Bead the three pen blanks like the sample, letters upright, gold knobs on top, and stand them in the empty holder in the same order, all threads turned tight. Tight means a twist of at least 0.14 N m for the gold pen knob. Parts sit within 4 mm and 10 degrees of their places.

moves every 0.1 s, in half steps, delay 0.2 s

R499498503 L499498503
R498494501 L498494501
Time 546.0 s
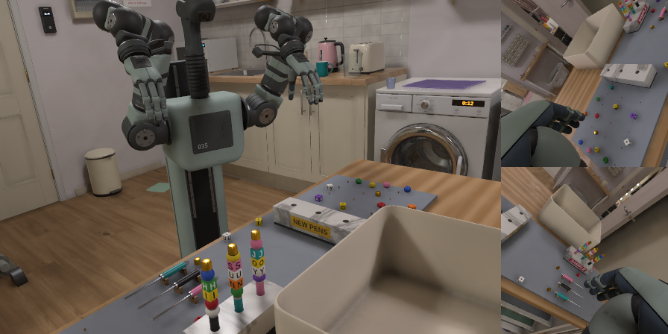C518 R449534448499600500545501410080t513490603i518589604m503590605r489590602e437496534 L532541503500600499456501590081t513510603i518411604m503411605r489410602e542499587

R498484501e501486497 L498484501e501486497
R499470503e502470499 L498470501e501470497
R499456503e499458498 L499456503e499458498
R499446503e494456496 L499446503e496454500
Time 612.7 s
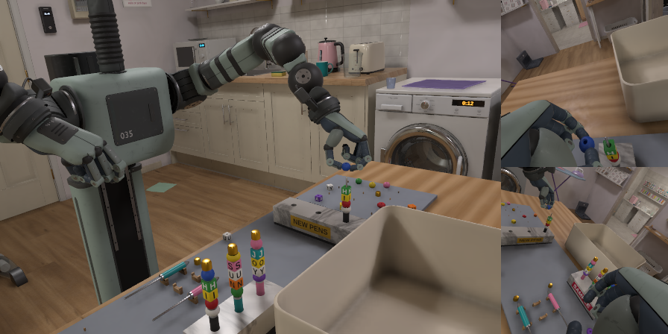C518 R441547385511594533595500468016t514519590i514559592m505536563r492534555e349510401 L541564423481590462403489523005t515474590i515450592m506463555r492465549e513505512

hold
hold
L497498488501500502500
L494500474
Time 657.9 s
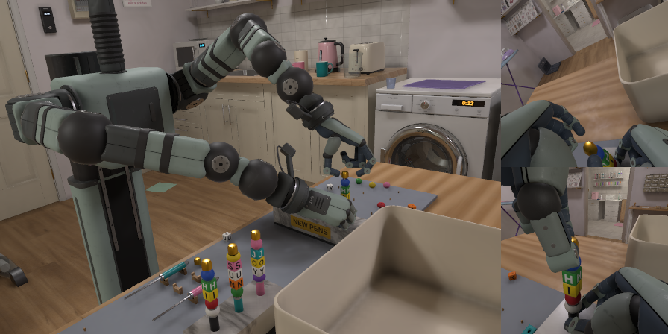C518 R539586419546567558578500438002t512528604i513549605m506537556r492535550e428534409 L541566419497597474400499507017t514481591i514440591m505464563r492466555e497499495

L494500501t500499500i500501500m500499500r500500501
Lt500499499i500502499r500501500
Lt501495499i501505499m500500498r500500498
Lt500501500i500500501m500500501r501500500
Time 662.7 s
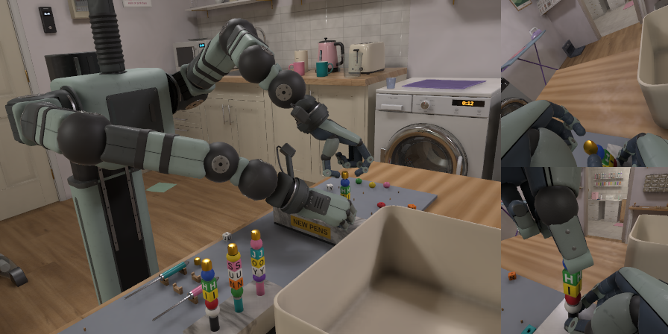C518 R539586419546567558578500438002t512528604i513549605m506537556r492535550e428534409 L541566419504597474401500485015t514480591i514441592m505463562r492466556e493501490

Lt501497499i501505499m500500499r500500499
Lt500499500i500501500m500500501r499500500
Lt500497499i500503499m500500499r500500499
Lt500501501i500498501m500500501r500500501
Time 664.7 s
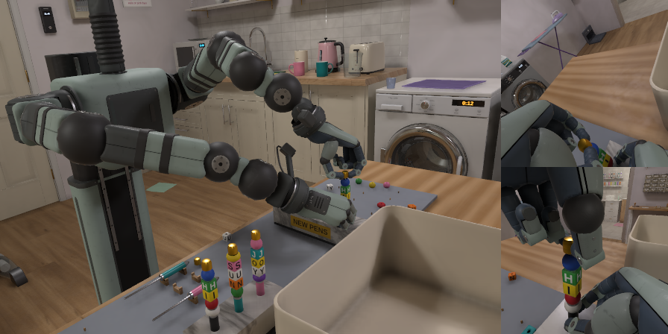C518 R539586419546567558578500438002t512528604i513549605m506537556r492535550e428534409 L540566419507597475404500472002t515473589i516453591m505463560r492466554e486507482

L500498504500536500500t501493497i501507496m500500497r500500498
L502496504500562500500t501492497i501508496r500500498
L500496504498582501500m500500497r500500498
L499496503498594501500t501491496i502508496r500500498
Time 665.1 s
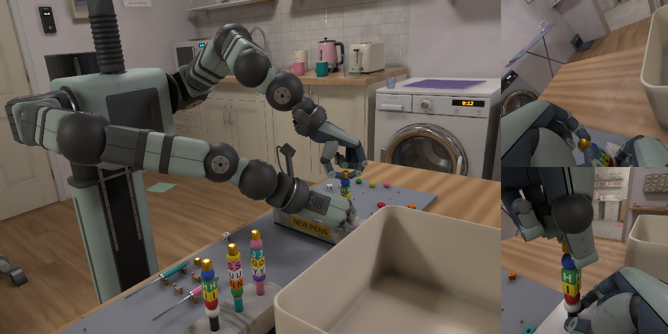C518 R539586419546567559578500438002t512528604i513549605m506537556r492535550e428534409 L540566418503597475401500489001t515472590i516453591m505463557r492466551e490503486

L498496501499598503500i502509496m500500498r500499498e568500581
L499496498499598503500t501490496m500499498r500499498
L501498497498598501500i499509495
L501498497498598501500i498509495r500499499
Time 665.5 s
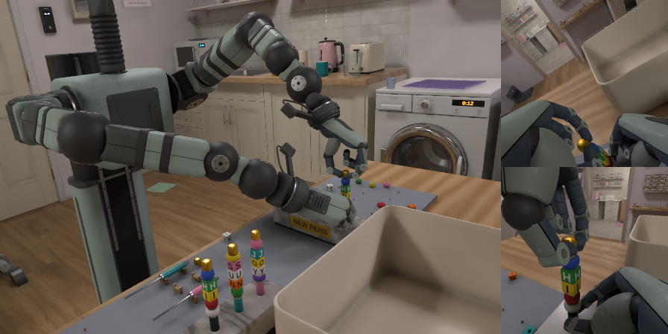C518 R539586419546567558578500438002t512528604i513549605m506537556r492535550e428534409 L540566419486597479416499554000t514471590i519454591m505463554r492466549e504497505

Ri501494498m500500501r500500501 L499498498498598501500t501493497i499506497r500499499
Rt499504499i501495499 L499500498498590501500i498505498r500499499
Ri501494498 L500500500498576501500t501493497i499506497r500499499
Rt499505499i501493498 L498500501500552500500t501494498i501504497m500500501r500499500
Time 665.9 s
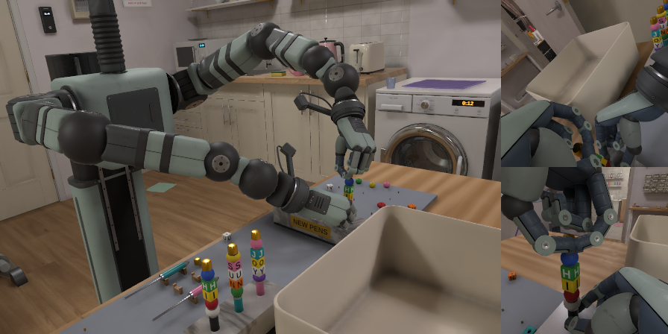C518 R539586419546567558578500438001t512529604i513549606m506537556r492535550e428534409 L539566418475597493471500596000t515467589i518459590m505462553r491464547e511504509

Rt500503499i501493498r500500499 L498502501500524500500t500502500i499495499m500502503r500501503
Rt500504499i501492498m500500499 L500500500t499510502i498485501m500501505r500502506
Rt500506498i501492497r500501499 Lt499513501i497482501m500502507r500501506
Ri502490497m500501498r500501498 Lt498514501i497486501m500500506r500501505
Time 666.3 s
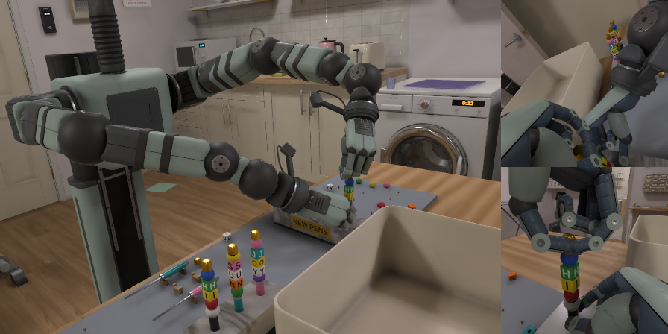C518 R539586419546567558578500438001t512529604i513549606m506537557r492535550e428534409 L539566418474597500502500600000t516468589i517457590m505463554r492464548e510513502

Rt500508497i502490496 Lt498511500m500499505r500501504
Rt500505498i501494498m500501498 Lt499504500
Rt500504499i500496499m499500500 Lt500499500
Rm500499501r500500501
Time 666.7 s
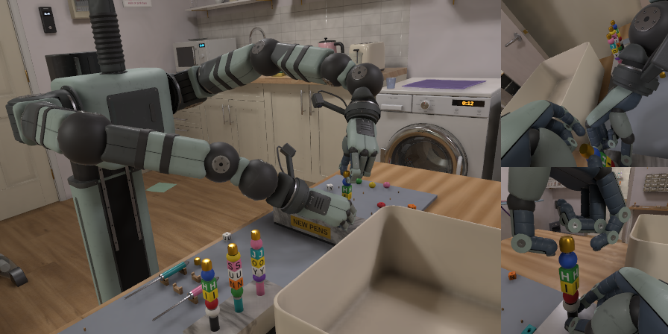C518 R539586419546567558578500438001t512529604i514548605m506537555r492536548e428534409 L540566418474597500502500600018t514483590i514441591m505464561r492466555e510513502

Rm500499502r500499502
L497496504500490500500
L497494504500470500500
L498494505500444500500
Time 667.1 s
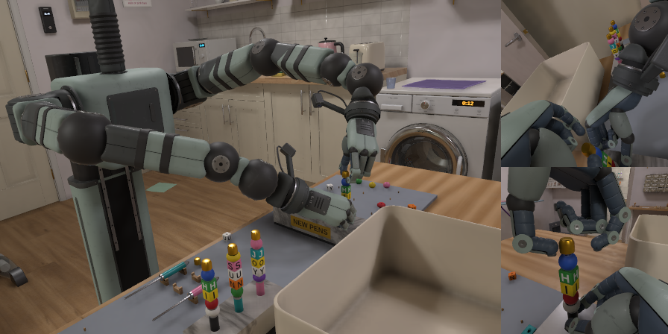C518 R539586419546567558578500438002t511528604i513548606m506537556r492535549e428534409 L540566418474597500501500600017t514481590i514440591m505463562r492466556e510513502

L496496506502418499500
L496496506501404497500
L497496504501400497500
L499498503502398499500e469480468
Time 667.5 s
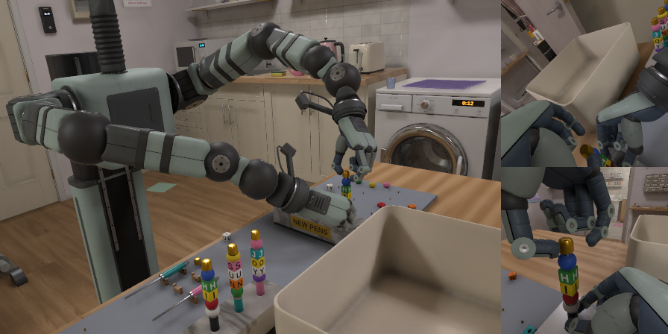C518 R539586419546567558578500438002t511528604i513548606m506537556r492535550e428534409 L540566418476596488455499589016t514481590i514440591m505463562r492466556e511504509

L497500504502396499500
L497500504501396497500
L496500502501398497500
L494502501502408499500t500497500i500503500
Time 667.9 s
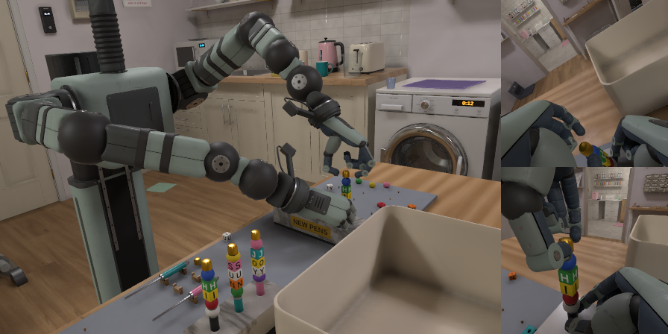C518 R539586419546567558578500438002t511528604i513548606m506537556r492535550e428534409 L540566419490597476406499535016t514481590i514440591m505463562r492466556e505497505

L492506502502428499500r500500499
L493504503500456500500t500499500i500501500r500499500
Rt502505499m500500501 L495502503500480500500i500501500r500499500
Lt500496499i501504499m500500499r500500499
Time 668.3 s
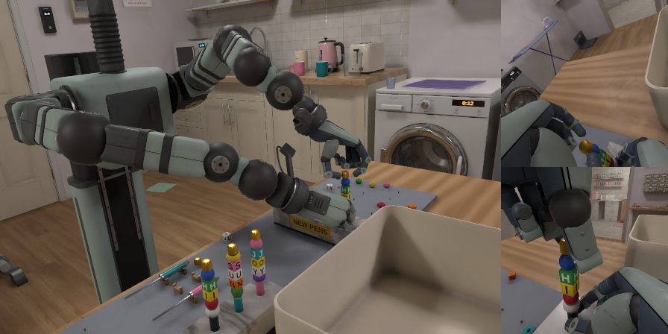C518 R539586419546567559578500438002t511528604i513548606m506537556r492535550e428534409 L540566419506597475403500476013t514479590i514443591m505463562r492466555e490504485

L497500504t500500501i500501500m500501500r500501500
Lt500497499i500504499m500500499r500500499
Lt500501501i499498501m500500501r500500501
Lt500501500
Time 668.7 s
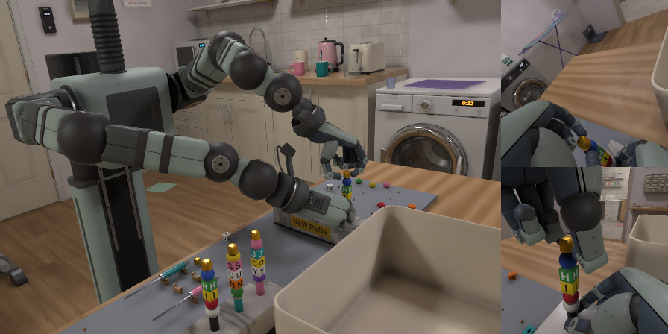C518 R539586419546567558578500438001t512528604i513548606m506537557r492535550e428534409 L540566419507597475404500471011t514477590i515445591m505463562r492466555e486507482

L503498507i500498501
L507498510t500499500i500502500
Lt501495500i501505500
Li501505500
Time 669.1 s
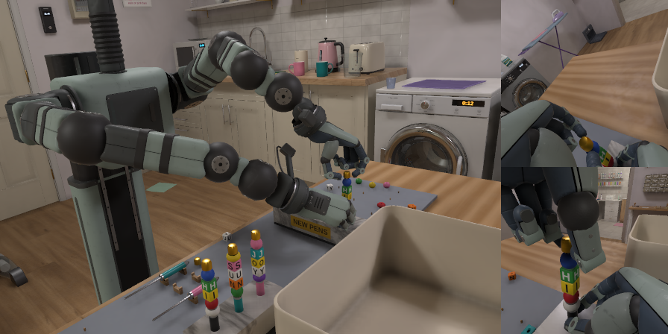C518 R539586419546567558578500438001t512528604i513548606m506537557r492535550e428534409 L541566419507597476404500471012t514478590i514443592m505463563r492466556e487507482

Lt500496500i500505500
Lt500498500i500505500
Li501505500
Lt500503500i501505500
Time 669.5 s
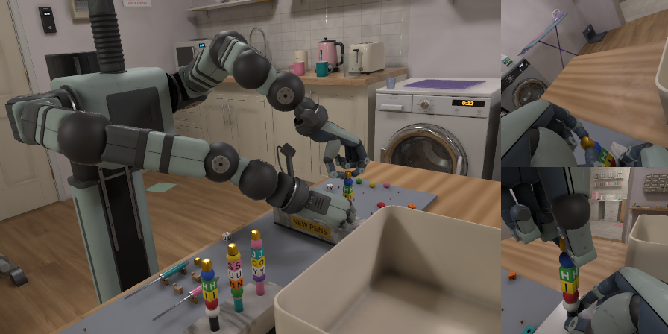C518 R539586419546567558578500438001t512529604i513549606m506537557r492535550e428534409 L541566420507597475404500471005t515473591i515449592m505463563r492466556e487507483

Lt500499498i500503498m500500499r500500499
Lt501494497i501505496m500500497r500500497
Lt501490495i501507495
Lm500500497
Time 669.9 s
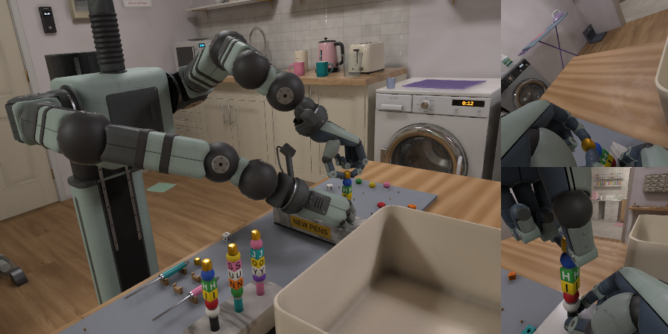C518 R539586419546567558578500438001t512528604i513549606m506537557r492535550e428534409 L541566420507597475404500471004t514475590i515453592m505463562r492466555e487507482

Lt501490496i502508496m500500497r500500498
L498498505499504498500r500500498
L500498504500526500500m500500497r500500498
L502496504500550500500i500509495r500500498
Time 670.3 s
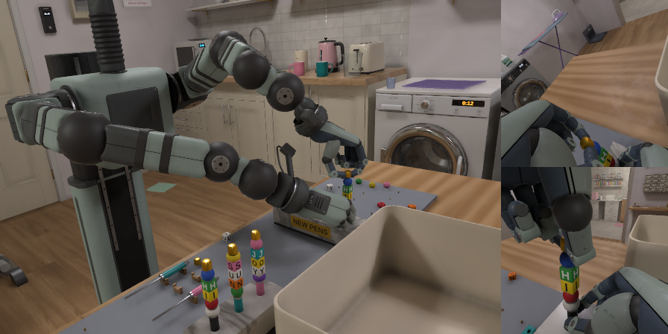C518 R539586419546567558578500438001t512528604i513549606m506537557r492535550e428534409 L541566420507597475404500472002t515472590i516453591m506463558r492466552e487507482

L502496504498572501500
Rt499504499i501495498 L499496503498590501500m500500498r500500498
L498496501499596503500
L500496500499598503500
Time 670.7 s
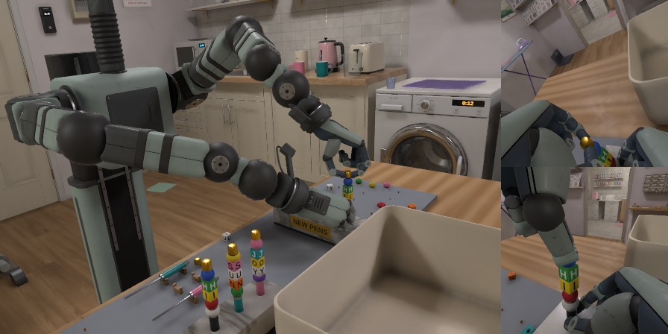C518 R539586419546567558578500438001t513529604i513548606m506537557r492535550e428534409 L541566420497597475401500512002t515472590i515453591m506463556r492466550e497499494

L499496498498598501500m500499498r500499498
L499498498498598501500
L498498496498598501500
Rt500506498 L499498498498596501500
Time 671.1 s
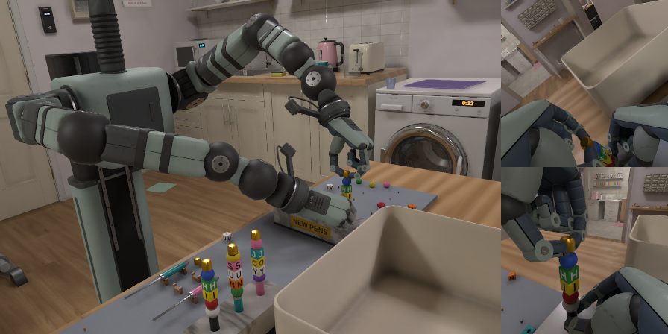C518 R539586419546567558578500438001t512528605i513548605m506537557r492535550e428534409 L541566419481597483433500574002t515472590i515453591m506463554r492466548e508498509

Rt500505498 L497498499498582501500r500499499
Ri501496499 L496498500498564501500t501493497i501507497
Ri501495498m500500499 L495498503500538500500t500498499i500502499r500499500
Rt500504499i501496499 Lt500501500i500499500r500501501
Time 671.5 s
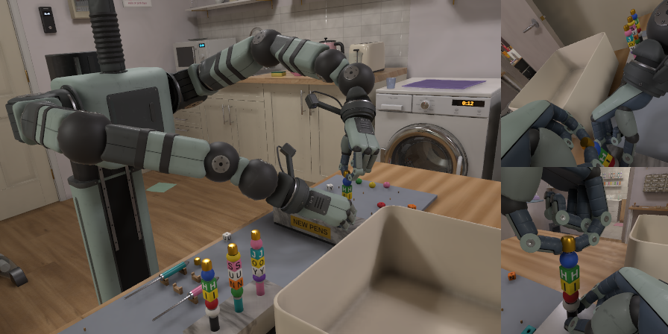C518 R539586419546567558578500438001t512528604i513548605m506537557r492535550e428534409 L541566419474597498491500600002t515472590i515453591m506462553r492465547e511508506

hold
Lt500501500
L496500502i500499500
Lt500503500i500497500
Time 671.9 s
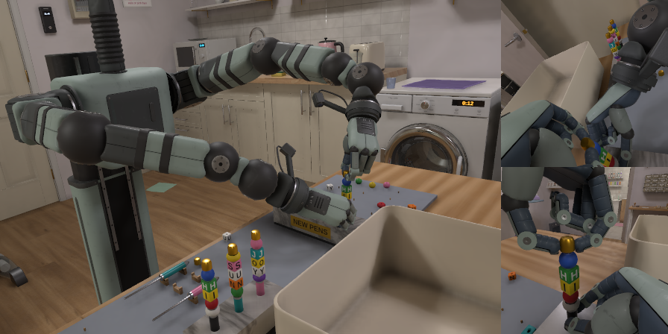C518 R539586419546567558578500438001t512528604i514548605m506537556r492535550e428534409 L540566419475597501502500600005t515474590i515451592m506462553r492465548e511513502

Lt500507500i499491500m500501503r500500502
Lt499510501i498489500m500500505r500501505
Lt499507501i499492500m500500505
Lt499502500m500500505r500501505
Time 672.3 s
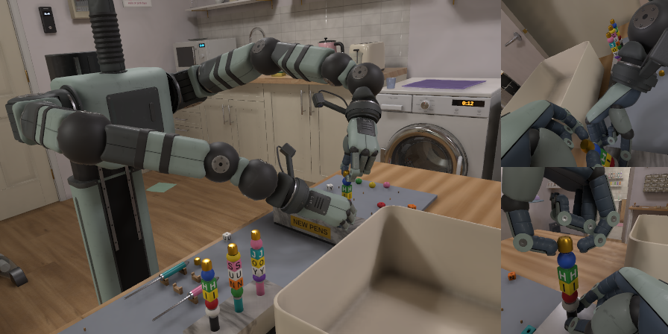C518 R539586419546567558578500438001t512528604i514548605m506537556r492535550e428534409 L540566419474597501502500600012t515478590i515446592m506463554r492465549e511513502

Lt500498500m500501504
Lt500498499m500501504r500500503
hold
L497496504500496500500
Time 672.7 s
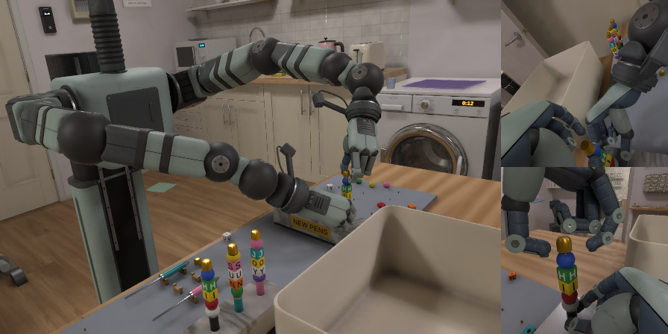C518 R539586419546567558578500438001t512528604i514548606m506537556r492535550e428534409 L540566419474597501502500600018t514482591i514440592m506463560r492467554e511513502

L497494504500480500500
L497494504500458500500
L498496505500430500500
L498496505500410500500e499458536
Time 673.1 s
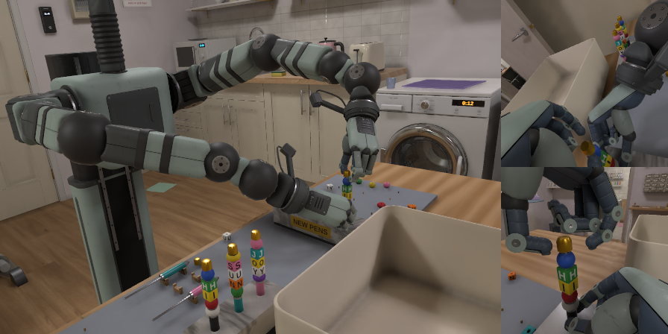C518 R539586419546567558578500438001t512528604i514548605m506537556r492535550e428534409 L540566419474597498492500600017t514481590i514440592m506464562r492466555e511510504

L499496507499400498500
L499498507501398497500
L497498504501398497500
L496498502502398499500
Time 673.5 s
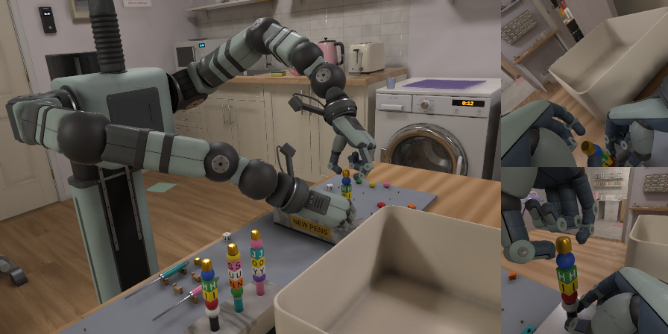C518 R539586419546567558578500438001t512528604i514548606m506537556r492535550e428534409 L541566420480596482432500573017t514481590i514440592m506464562r492466555e511501511

L496500502502398499500
L496502502502400499500t500499500i500502500
L495504503502418499500i500501500
L494504501502440499500t500497500i500504499m500500499r500500499
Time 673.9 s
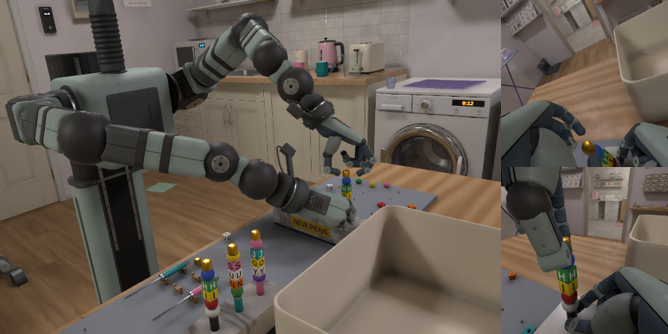C518 R539586419546567558578500438001t512528604i514548606m506537556r492535550e428534409 L541566420497597474400499508017t514481590i514440592m506464562r492466555e500498499

L495502503499468498500t500499500i500501500m499500500r500499500
Li500501500r500499500
Rt502504499m500500501 Lt501496499i501504499m500500499r500500499
L500500504500500500500t501500500i500501500m500500501r500501500
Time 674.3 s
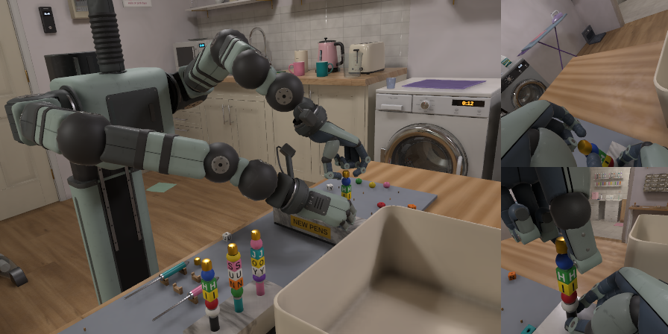C518 R539586419546567559578500438001t512528604i514548605m506537556r492535550e428534409 L541566420507596475404500472014t514479590i514443591m505464562r492466555e488506483

Lt500499500i500502500m501500500
Li500498501m500500501r500500501
L497498504i500499500
L496498506
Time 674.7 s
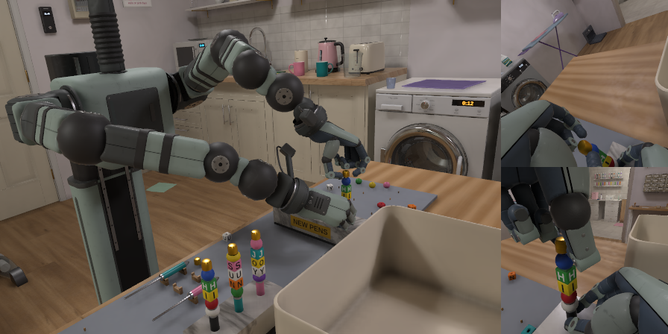C518 R539586419546567558578500438001t512528604i514548605m506537557r492535550e428534409 L541566420507596475404500472012t514478590i514444591m505464562r492467555e488506483

L495498509t500499500i500502500
L497498508t500495500i500505500
L499498507
Li500505500
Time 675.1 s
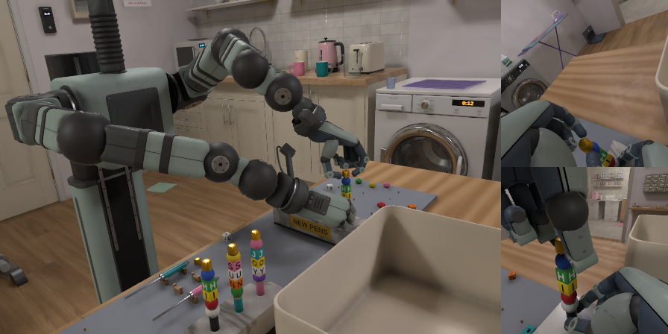C518 R539586419546567558578500438001t512528604i514548605m506537557r492535550e428534409 L541566420507596475404500472011t514478590i515444592m505464562r492466556e488506484

Li501505500
Lt500503500i501505500
Li501505500
Lt500500499i500501499
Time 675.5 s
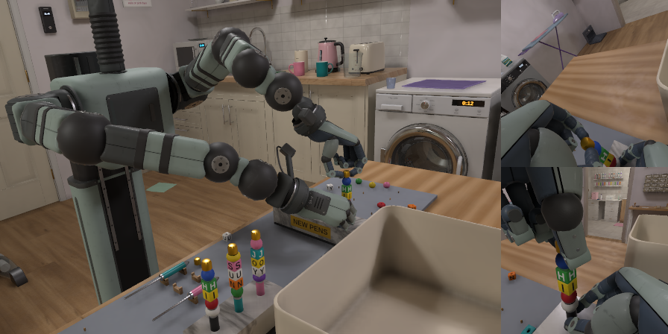C518 R539586419546567558578500438001t512528604i514548605m506537557r492535550e428534409 L541566421507596475404500472004t514474590i515450592m505464562r492466556e489505484

Lt501495498i501504497m500500498r500500498
Lt501490496i501506495m500500497
Li501508495r500500497
Lt501491497i501509496m500500497
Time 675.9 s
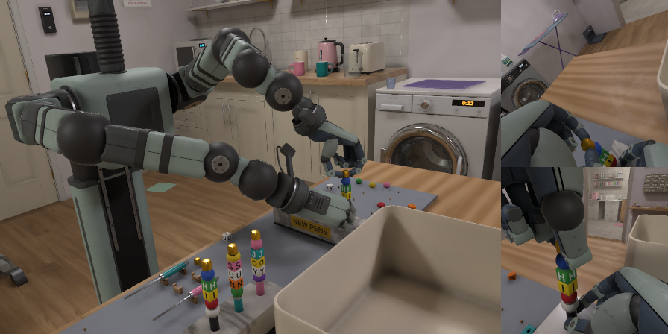C518 R539586419546567558578500438001t512528604i514548605m506537557r492535550e428534409 L541566421507596475404500472004t514474590i516452591m505464562r492466555e489505484

L499498503500504500500t501493498i502507497m500500497r500500498
L499498503500524500500t501496499i501505498r500500498
L501498502500550500500t500497499i500503499m500500497r500500498
L502496504500574500500r500500498
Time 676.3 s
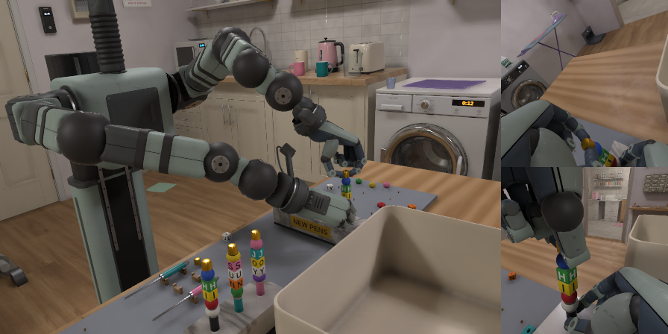C518 R539586419546567558578500438001t513528604i514548605m506537557r492535550e428534409 L541566420507597475403500475002t515473590i516453591m505463558r492466552e489505484

L501496502499588503500t500496498i501504498m500500497r500500498
L500498500499596503500t500495498i501505497r500500498
L499498498498598501500t500494497i501506496m500499498r500499498
L499496498498598501500t500493497i501507496
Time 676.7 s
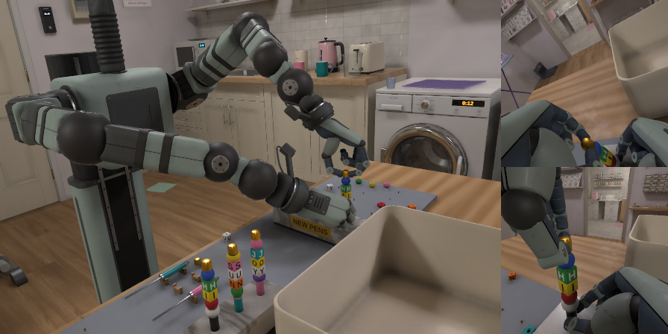C518 R539586419546567558578500438001t513528604i514548605m506537557r492535550e428534409 L541566420492597476404500530003t515474590i516453592m505463555r492466550e501497500

Rt501505499 L499496498498598501500t500492496m500499499r500499499
Rt501506498i500495498m500500499 L499496498498598501500t501491496i502508496r500499499
Rt501508498i500494498m500500498r500501499 L499498498498596501500
Rt501509498i501493498 L497498499498582501500t501490496i501509495r500499499
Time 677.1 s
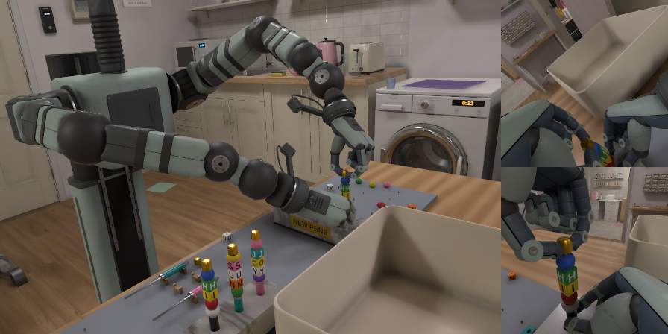C518 R539586419546567558578500438002t513528604i514548605m506537557r492535550e428534409 L540566420478597487448500585003t514473590i516453591m505462553r492465548e510500511

Rt501510497m500500498r500501498 L496498500498564501500t501493497i500508496
Rt501511497i501492497m500500498 L494498501500536500500t500498499i500503499
Rr500501498 Lt500501500i501500500r500501501
Rm500501498 L497498504500502500500i500499500
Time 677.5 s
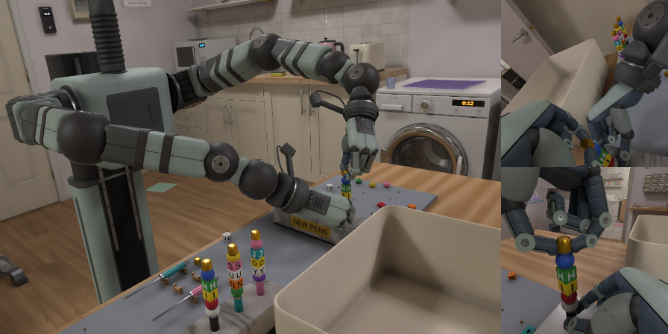C518 R539586419546567558578500438001t513528604i514547605m506537555r492536549e428534409 L540566420474597500500500600002t514473590i516454591m505462553r492464547e511510505

Lt500501500
Rt501507498i501495498 L497500504t500501499i500499499
Rt501506498m500500501r500499501 Lt500503500i500497500
Rt501507498 Lt500507501i500490500m500501503r500500502
